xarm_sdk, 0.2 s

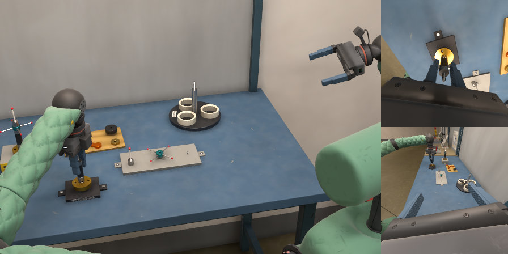R 710 -253 1141, 22 93 -28, 95 -15 26, 110. L 725 501 949, 0 0 -100, 81 -58 0, 28. Camera -530 570 1863, 80 -26 -54, -32 -95 -1
right.set_servo_cartesian([710.2, -253.2, 1141.3, 137.4, -67.7, 121.5])
right.set_gripper_position(850)
left.set_servo_cartesian([724.6, 500.6, 949.3, 179.9, 0.2, 54.2])
left.set_gripper_position(216)

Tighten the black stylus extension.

right.set_servo_cartesian([710.1, -253.2, 1141.4, 137.4, -67.7, 121.5])
left.set_servo_cartesian([724.0, 501.0, 950.2, 180.0, 0.2, 81.2])
